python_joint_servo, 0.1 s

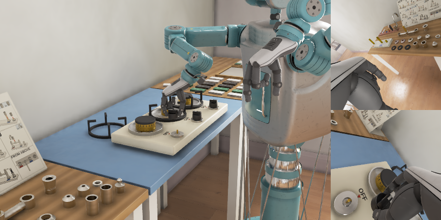R joints 100 18 -100 117 54 -99 118, 461 -51 118, -1 0 -100, 95 -32 -1, 19, tips 15 24 124, 16 70 125, 6 45 64. L joints 35 139 -27 115 122 -44 17, 389 489 342, 0 0 -100, -97 -24 0, 48, tips 15 -3 124, 15 -90 126, 6 -43 74. Torso joints 262. Base. Camera 858 1334 628, -24 -91 -33, -97 26 -2
right.servo_j([1.751, 0.315, -1.746, 2.042, 0.949, -1.724, 2.060])
right.gripper.move(0.019)
right.move_thumb(0.015, 0.024, 0.124)
right.move_index(0.016, 0.070, 0.125)
right.move_middle(0.006, 0.045, 0.064)
left.servo_j([0.603, 2.431, -0.467, 2.006, 2.136, -0.760, 0.301])
left.gripper.move(0.048)
left.move_thumb(0.015, -0.003, 0.124)
left.move_index(0.015, -0.090, 0.126)
left.move_middle(0.006, -0.043, 0.074)
torso.move(0.262)
base.move(0.000, 0.000, 0.000)

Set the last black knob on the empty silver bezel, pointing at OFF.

right.servo_j([1.710, 0.172, -1.752, 1.920, 0.934, -1.743, 2.111])
right.gripper.move(0.003)
right.move_thumb(0.016, 0.036, 0.121)
right.move_index(0.017, 0.057, 0.122)
right.move_middle(0.006, 0.045, 0.063)
left.gripper.move(0.049)
left.move_middle(0.006, -0.044, 0.074)
